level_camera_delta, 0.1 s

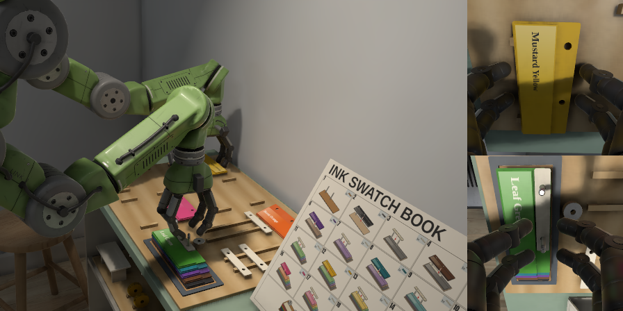R -65 556 957, 0 100 0, 87 0 50, 24, tips 19 -20 146, 18 20 146, -18 20 146, -18 -20 146. L -40 603 1404, -1 100 0, -87 -1 -49, 68, tips 18 42 146, 18 -42 146, -18 -42 146, -18 42 146. Base. Camera 1368, 2 38 93, 100 -5 0

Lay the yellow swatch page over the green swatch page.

R521481515500500500502t500500500i500501501m500500500r500500501 L500500500500500500501t500500500i500499500m500499500r500500500 B500500500
